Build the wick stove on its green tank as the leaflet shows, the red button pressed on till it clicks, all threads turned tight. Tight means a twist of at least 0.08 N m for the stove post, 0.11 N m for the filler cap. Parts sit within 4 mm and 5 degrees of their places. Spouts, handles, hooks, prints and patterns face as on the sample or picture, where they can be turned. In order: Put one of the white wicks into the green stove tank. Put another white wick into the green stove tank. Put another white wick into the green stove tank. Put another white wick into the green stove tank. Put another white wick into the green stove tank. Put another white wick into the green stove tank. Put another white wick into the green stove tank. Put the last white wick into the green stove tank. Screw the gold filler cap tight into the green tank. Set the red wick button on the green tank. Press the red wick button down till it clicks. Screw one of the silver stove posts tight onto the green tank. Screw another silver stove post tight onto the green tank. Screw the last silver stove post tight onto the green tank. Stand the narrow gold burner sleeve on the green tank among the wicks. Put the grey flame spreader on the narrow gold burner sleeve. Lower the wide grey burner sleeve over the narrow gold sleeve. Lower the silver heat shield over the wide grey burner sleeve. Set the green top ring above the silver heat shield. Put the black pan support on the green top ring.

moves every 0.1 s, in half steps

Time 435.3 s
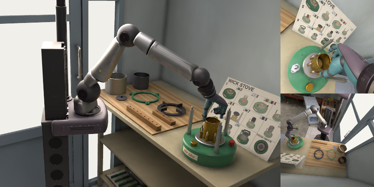C522 R592649559500600500592500540055t515499624i515594625m507543574r490541565l479540557e491566573

R498490502500498500500t500511500i499487500l500499502
R498472502500494500500
R494450511500490498500t500511500i500488500
R489428524500484498500t500510500i500488500
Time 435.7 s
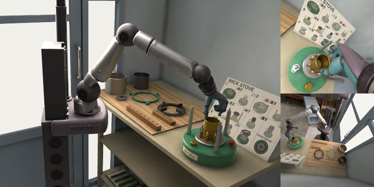C522 R592644560500600500590500543037t515511625i515581625m507543574r490541566l478539560e490565573

R483428548500480498500t500510500i500488500
R473444576500476500500t500509500i500488500
R464474603500474500500t500509500i500495500
R456502622500470500500t500499500
